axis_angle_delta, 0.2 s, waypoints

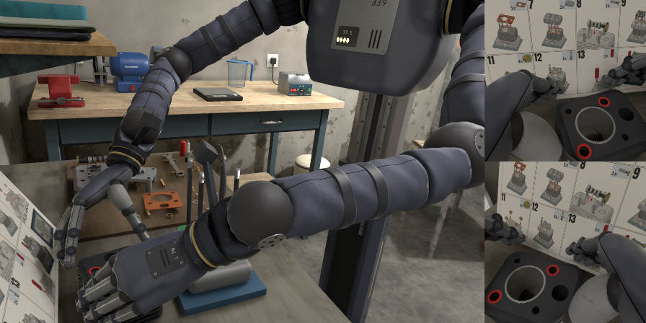R 645 -119 937, 15 58 -80, 97 -25 -1, 96, tips 15 -12 123, 21 106 124, 4 106 126, -12 107 121, -28 105 102. L 668 -25 941, -16 -59 -79, -96 27 -1, 96, tips 15 12 123, 21 -106 124, 4 -106 125, -13 -107 122, -28 -104 102. Base. Camera 895 335 1286, -72 -58 -36, -65 76 7

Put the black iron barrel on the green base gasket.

right position: -0.1 0.0 0.0; rotation: 0.66 -0.75 -0.06 0.6; thumb: -0.1 0.0 0.0; index: 0.0 0.0 0.1; middle: 0.0 0.0 0.0; ring: 0.0 0.0 0.0
left position: 0.1 -0.3 -0.4; rotation: -0.12 0.38 0.92 1.2
base: 0.0 0.0 0.0
